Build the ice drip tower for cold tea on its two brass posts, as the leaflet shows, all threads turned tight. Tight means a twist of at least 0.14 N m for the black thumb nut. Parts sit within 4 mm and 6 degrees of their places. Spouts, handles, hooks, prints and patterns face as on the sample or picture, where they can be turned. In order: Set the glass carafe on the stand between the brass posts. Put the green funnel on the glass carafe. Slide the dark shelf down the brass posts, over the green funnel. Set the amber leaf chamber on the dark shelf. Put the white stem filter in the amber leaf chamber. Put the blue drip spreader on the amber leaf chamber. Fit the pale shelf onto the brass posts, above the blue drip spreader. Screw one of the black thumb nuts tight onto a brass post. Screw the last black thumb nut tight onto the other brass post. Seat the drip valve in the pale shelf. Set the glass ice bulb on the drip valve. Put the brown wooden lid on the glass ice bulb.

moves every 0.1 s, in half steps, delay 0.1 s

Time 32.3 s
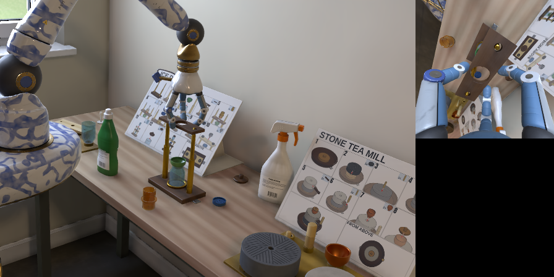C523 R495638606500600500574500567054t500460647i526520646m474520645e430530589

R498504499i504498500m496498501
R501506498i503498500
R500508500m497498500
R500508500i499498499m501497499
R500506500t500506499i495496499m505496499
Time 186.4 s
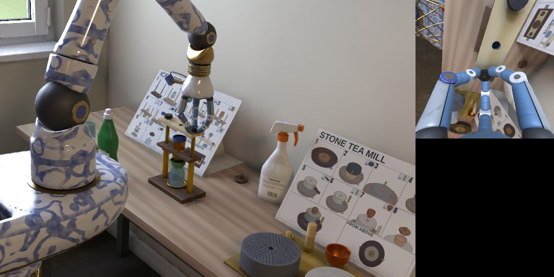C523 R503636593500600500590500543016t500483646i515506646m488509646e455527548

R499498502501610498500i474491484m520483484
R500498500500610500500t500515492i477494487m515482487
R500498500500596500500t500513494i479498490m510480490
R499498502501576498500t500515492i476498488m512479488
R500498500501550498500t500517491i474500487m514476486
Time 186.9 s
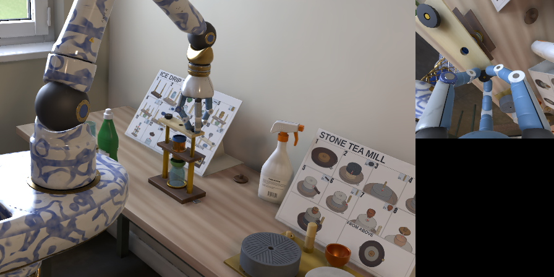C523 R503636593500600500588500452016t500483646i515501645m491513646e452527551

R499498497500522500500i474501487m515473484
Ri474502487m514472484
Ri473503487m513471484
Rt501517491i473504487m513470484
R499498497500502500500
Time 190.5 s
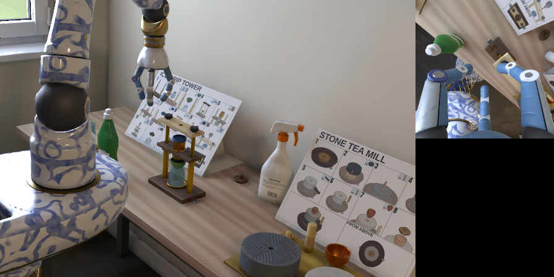C523 R469625616501600500587499451050t500467646i529517646m471517646e437525551

R417502555501456503500
R419500556501456503500
R417500555500454500500
R419504556500454500500
R419508554501456503500
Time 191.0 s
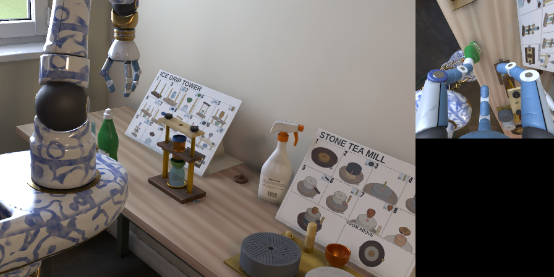C523 R446625631501600500600499492050t500467646i529517646m471517646e432528559

R419514554501456503500
R417520555502456501500
R419530554500456500500
R420540552502456501500
R425554550502460501500
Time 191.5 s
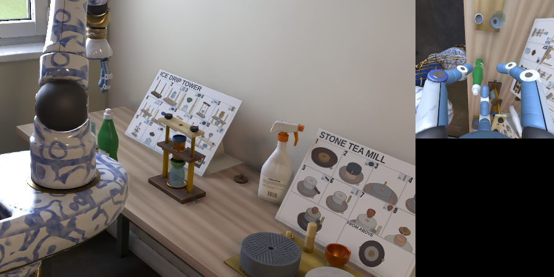C523 R424630645500600499594500534050t500467646i529517646m471517646e426537571

R433566544502464501500
R444578538501468503500
R456588529501474503500
R469598521502482501500
R480602514502488501500
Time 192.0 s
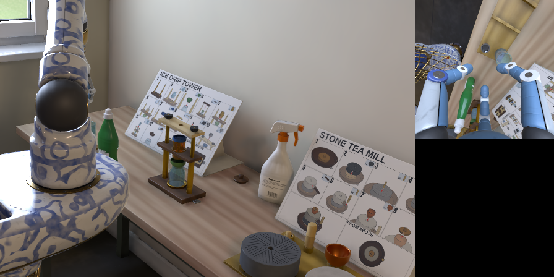C523 R407649657500600499578501562050t500467646i529517646m471517646e420552584

R489594507502494501500
R497576503
R500548500
R502522501
hold
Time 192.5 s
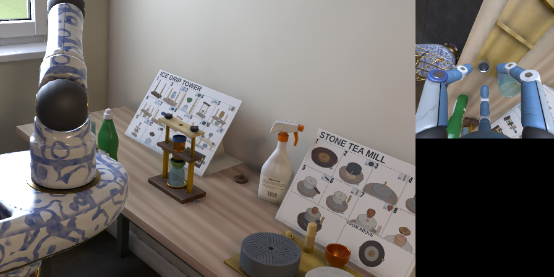C523 R403671659500600500575500566050t500467646i529517646m471517646e417565592

hold
hold
R497514497t500504500i496498500m504498500
R495530496t500503499i496498499m504498499
R497534497t500501500i499499500m501499500
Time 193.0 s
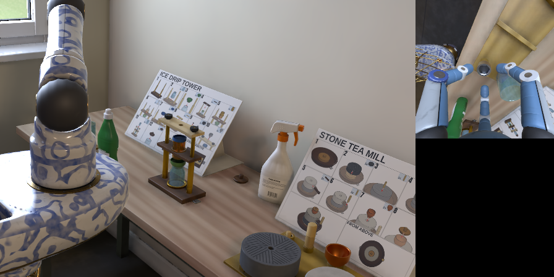C523 R403673659500600500575500566047t500469646i527516646m473516646e417566592

R498526499t500501500i499499500m501500500
R500514500t500504499i495497499m504497499
Rt500499500i499500500m500500501
Rt500503499i496498499m504498499
Rt500500501i501501501m499501501
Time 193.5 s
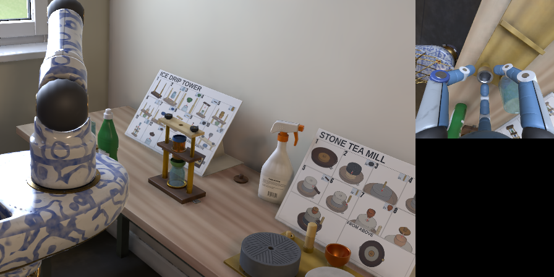C523 R403678658500600500575500566041t500471646i524514646m475514646e416569593

Rt500502500i497498499m503498499
Rt500502501i498499501m503498501
Rt500504501i497498501
Ri497499501m503498501
Rt500505500i496498500m504498500
Rt500506500i495497500m505497500
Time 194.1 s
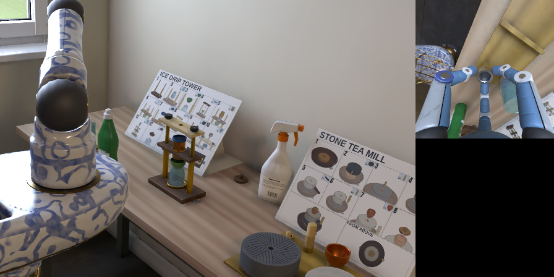C523 R403678658500600500575500566031t500476647i520512647m480512647e416569593

Rt500506500i495497500m505497500
Rt500503499i496498498m504498498
Rt500507496i490494494m511494494
Rt500512493i484491490m516491490
R500494500t500513494i484490491m517490491
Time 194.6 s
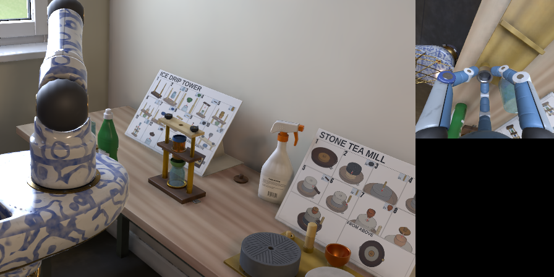C523 R403678658500600500575500566026t500478647i518510646m482510647e416569593

R500470500t500513494i484491492m516491492
R500442500
R509416499
R520400497
R538402494
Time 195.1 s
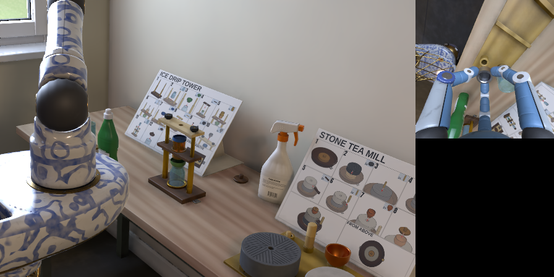C523 R404664658500600501575500566025t500479646i518510646m482510646e418562590

R556408492
R575420486
R583430483
R588440478498500499500
R592446473
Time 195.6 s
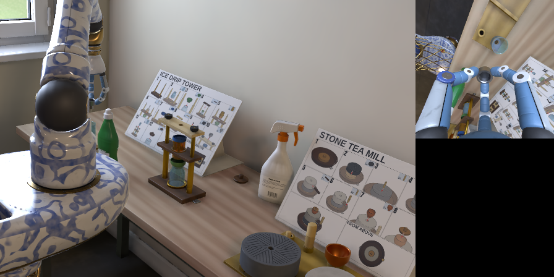C523 R422642655500600501575500566025t500479646i518510646m482510646e427548582

R594452468
R593458465
R595464459
R593468454
R591468447
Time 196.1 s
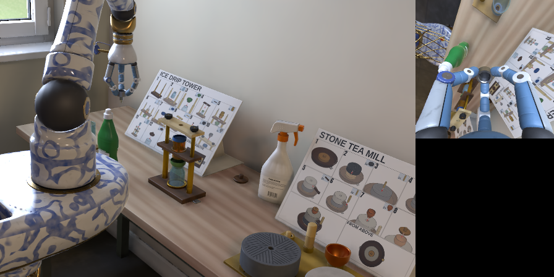C523 R448631645500600501575500567025t500479646i518510646m482510646e437538572

R588470442
R585472439
R584472436
R582474431
R577478426
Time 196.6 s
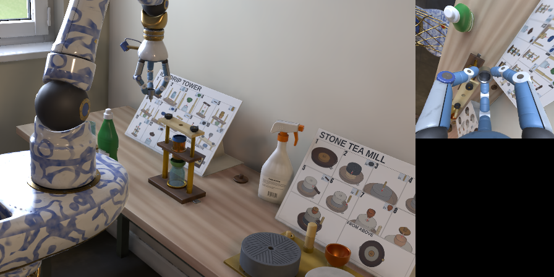C523 R469624631500600501575499567025t500479646i518510646m482510646e445530560

R572484422
R569488418
R564500421
R553512429497500501500
R534526453
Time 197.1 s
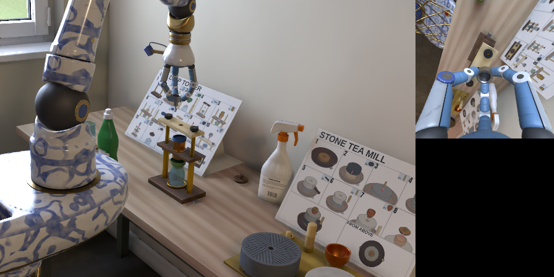C523 R490621608500600501575499567025t500479646i518510646m482510646e449525547

R518532474
R506522489
R501508498
hold
hold
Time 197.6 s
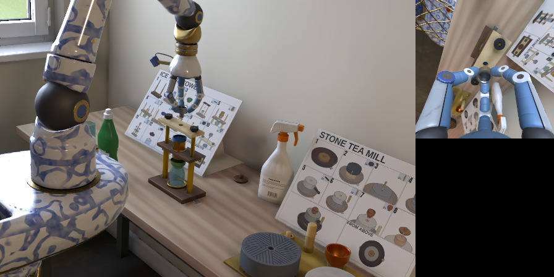C523 R493626603500600500575500567025t500479646i518510646m482510646e451525546

hold
hold
R502510501
R501522503
R501522503
R500516500
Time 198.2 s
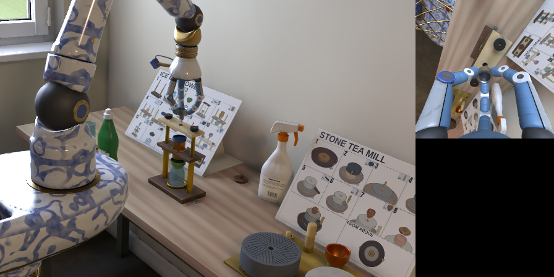C523 R494628603500600500575500567025t500479646i518510646m482510646e451525547

R501518498e497504509
R500522500
R500526500
R500526500
R500516500
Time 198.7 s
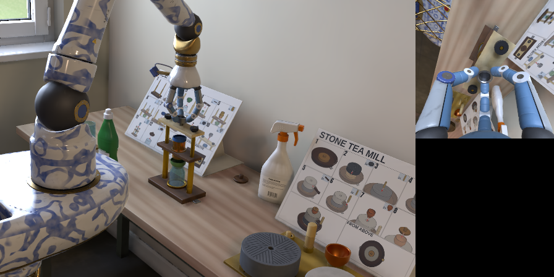C523 R494634603500600500575500567025t500479646i518510646m482510646e452527551

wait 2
Rt500510496i489493494m512492494
R500500500t500503499i496497499m504497499
R500498500t500499500i501500500m499500500
Rt500499500i501501500m499501500
R500496500t500498500i501501500m499501500
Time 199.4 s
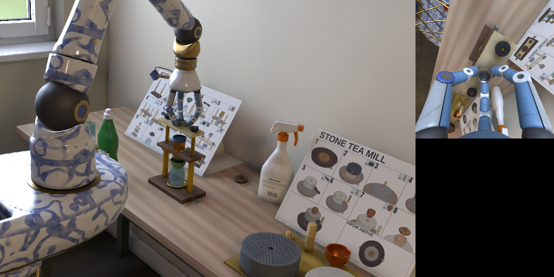C523 R494636604500600500575500567027t500478647i519511646m481510647e452527551

R500490500t500498500i502501500m498501500
R498474499t500495500i505503500m495503500
R494460504t500489500i510505500m490506500
R476460521500496500500t500485500i513508500m486508500
R456470540500492500500t500487500i512507500m488507500
